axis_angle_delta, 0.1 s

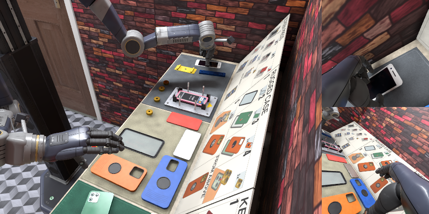R 436 -225 143, 40 36 -85, 63 56 53, 96, tips 15 -12 123, 21 106 124, 4 106 125, -13 107 122, -28 104 102. L 509 531 8, 0 0 -100, 14 -99 0, 36, tips 15 -12 112, 15 -82 113, 6 -44 74, -10 -40 66, -21 -39 60. Base. Camera 755 -508 635, -34 67 -66, 91 42 -3

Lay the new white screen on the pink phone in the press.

right position: 0.0 0.0 0.0
left position: 0.0 0.0 -0.9; rotation: 0.36 -0.88 0.32 0.1; gripper: 3.6; thumb: 0.0 0.0 0.0; index: 0.0 0.0 0.0; middle: 0.0 0.0 0.0; ring: 0.0 0.0 0.0; little: 0.0 0.0 0.0
base: 0.0 0.0 0.0
